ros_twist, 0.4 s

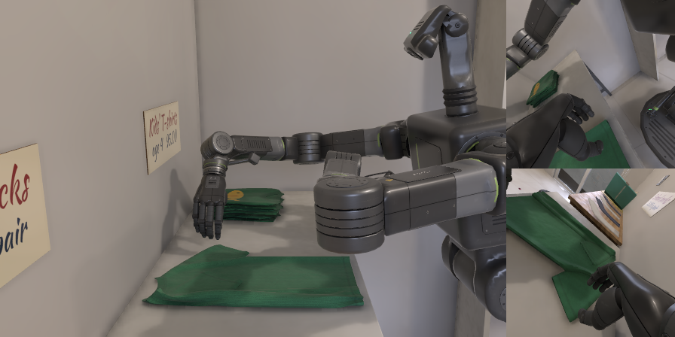R 590 -142 62, 3 0 -100, 7 100 0, 47, tips 15 16 124, 21 78 126, 4 78 125, -13 78 121, -28 80 109. L 291 -47 61, 0 0 -100, 7 100 0, 47, tips 15 -16 125, 21 -77 126, 4 -78 125, -12 -77 122, -28 -80 109. Base. Camera 486 998 459, 1 -98 -21, -100 0 -3

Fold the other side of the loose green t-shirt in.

right_twist: {linear: {x: -0.001, y: -0.003, z: -0.037}, angular: {x: -0.01, y: 0.03, z: 0.00}}
right_gripper: {position: 0.034}
right_thumb: {thumb_x: 0.000, thumb_y: 0.012, thumb_z: 0.000}
right_index: {index_x: 0.000, index_y: -0.012, index_z: 0.000}
right_middle: {middle_x: 0.000, middle_y: -0.008, middle_z: 0.000}
right_ring: {ring_x: 0.000, ring_y: -0.014, ring_z: 0.000}
right_little: {little_x: 0.000, little_y: -0.014, little_z: 0.000}
left_twist: {linear: {x: -0.001, y: -0.003, z: -0.037}, angular: {x: 0.00, y: 0.00, z: 0.00}}
left_gripper: {position: 0.031}
left_thumb: {thumb_x: 0.000, thumb_y: -0.014, thumb_z: 0.000}
left_index: {index_x: 0.000, index_y: 0.020, index_z: 0.000}
left_middle: {middle_x: 0.000, middle_y: 0.018, middle_z: 0.000}
left_ring: {ring_x: 0.000, ring_y: 0.019, ring_z: 0.001}
left_little: {little_x: -0.001, little_y: 0.018, little_z: 0.000}
cmd_vel: {linear: {x: 0.000, y: 0.000}, angular: {z: 0.000}}
